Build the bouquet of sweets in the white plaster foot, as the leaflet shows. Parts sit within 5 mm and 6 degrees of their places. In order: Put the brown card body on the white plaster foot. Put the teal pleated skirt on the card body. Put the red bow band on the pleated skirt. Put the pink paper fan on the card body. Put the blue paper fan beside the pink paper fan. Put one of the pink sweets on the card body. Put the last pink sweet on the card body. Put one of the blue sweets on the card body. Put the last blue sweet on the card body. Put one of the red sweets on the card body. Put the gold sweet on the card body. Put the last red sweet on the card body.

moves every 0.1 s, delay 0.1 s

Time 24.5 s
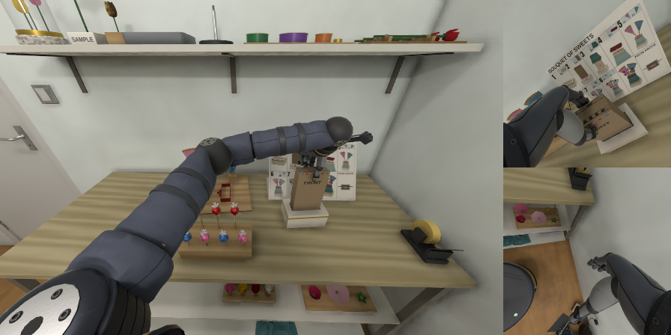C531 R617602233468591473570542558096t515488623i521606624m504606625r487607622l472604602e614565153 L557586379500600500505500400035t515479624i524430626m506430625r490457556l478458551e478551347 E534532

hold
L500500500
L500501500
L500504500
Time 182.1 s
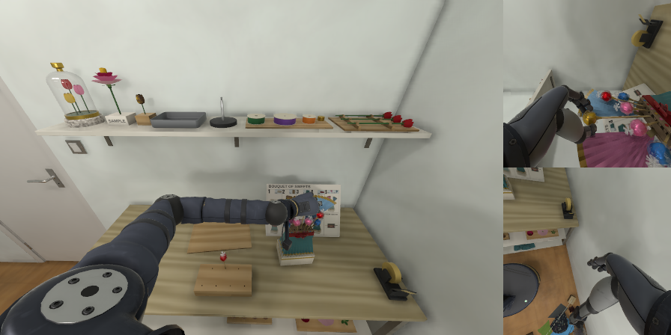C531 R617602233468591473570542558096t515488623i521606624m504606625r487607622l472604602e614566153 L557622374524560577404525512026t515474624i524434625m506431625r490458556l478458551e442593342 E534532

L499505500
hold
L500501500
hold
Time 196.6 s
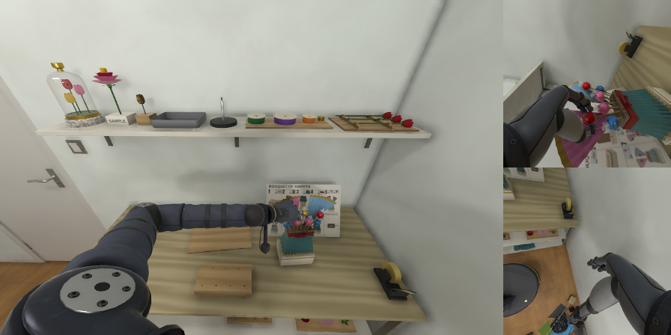C531 R617602233468591473570542558096t515488623i521606624m504606625r487607622l472604602e614566153 L541634372526573563404527509024t514473624i524436625m506431625r490457556l478458551e427595337 E534532

Lt500503500i500496500m500497500
L500500500m500497500
Li500497500m500499500
Lt501501500i500498500r500501502l500501501
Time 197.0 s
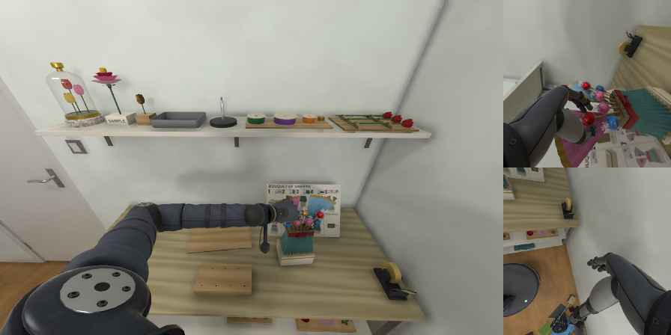C531 R617602233468591473570542558096t515488623i521606624m504606625r487607622l472604602e614566153 L541635372526573563404527509031t514476624i524432625m506428625r490457556l478458551e427595337 E534532

Lt501501500i500498500r500502506l501502505
Lt501502500i500498500r500501505l500501504
Lr500501503l501501506
Lr500502504
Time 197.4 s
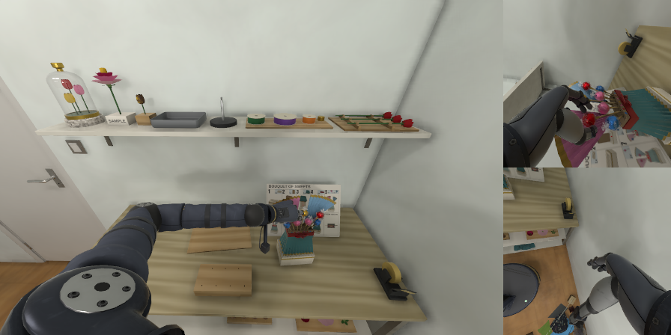C531 R617602233468591473570542558096t515488623i521606624m504606625r487607622l472604602e614566153 L541634372526573563404527509034t515477624i524429625m506428625r490459561l478460554e427595337 E534532

Ll501501504
Ll500500502
Lt500505500i500495500m500495500r500500502l500500501
L500499499t500513500i500487500m500487500
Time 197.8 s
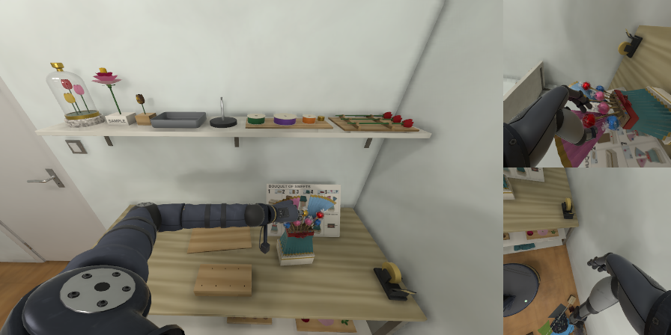C531 R617602233468591473570542558096t515488623i521606624m504606625r487607622l472604602e614566153 L541634372526573563404527509035t515478624i524429625m506428625r490461564l479461559e427595337 E534532

L499498498t500520500i500479500m500480500r500499501
L497493494t500525500i500475500m500476500
L496488489t500522499i499481500m500478500
L493480483
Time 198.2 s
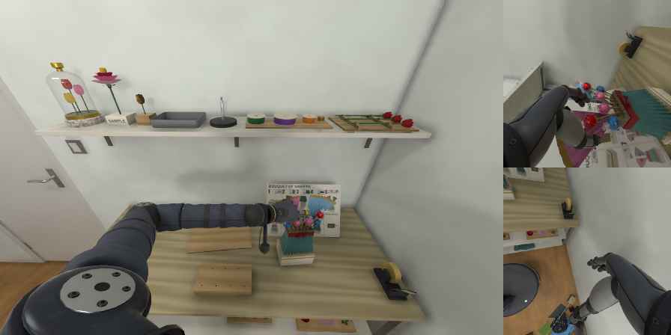C531 R617602233468591473570542558096t515488623i521606624m504606625r487607622l472604602e614566153 L541633371526573563404527509077t515499625i524406626m506407626r490460566l479461559e426594336 E534532

L491473478i500495499
L489468473
L489468471e488484501
L490472475
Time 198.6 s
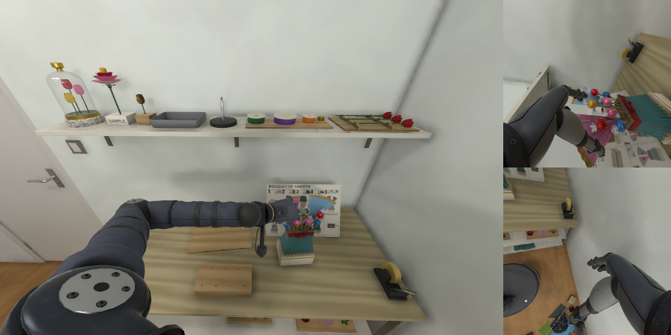C531 R617602233468591473570542558096t515488623i521606624m504606625r487607622l472604602e614566153 L537622362526573563404527509096t515512623i524395624m506394626r490460566l479461559e421590336 E534532

L493479482
L496488489
L498494495
L499498499
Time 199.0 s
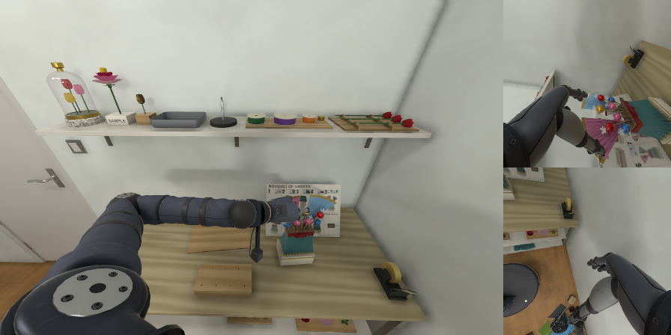C531 R617602233468591473570542558096t515488623i521606624m504606625r487607622l472604602e614566153 L534613354526573563404527509096t515512623i524394624m506394626r490460566l479461559e418585337 E534532

hold
hold
hold
hold
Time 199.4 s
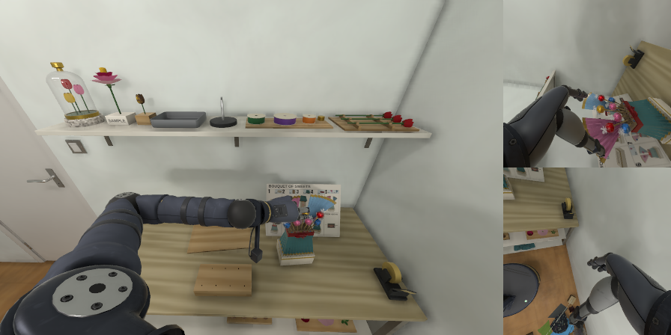C531 R617602233468591473570542558096t515488623i521606624m504606625r487607622l472604602e614566153 L533612354526573563404527509096t515512623i524394624m506394626r490460566l479461559e418585336 E534532

hold
hold
hold
hold
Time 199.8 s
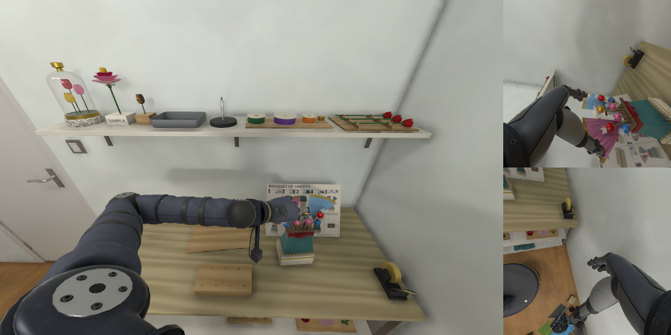C531 R617602233468591473570542558096t515488623i521606624m504606625r487607622l472604602e614566153 L533612354526573563404527509096t515512623i524394624m506394626r490460566l479461559e418585336 E534532

done
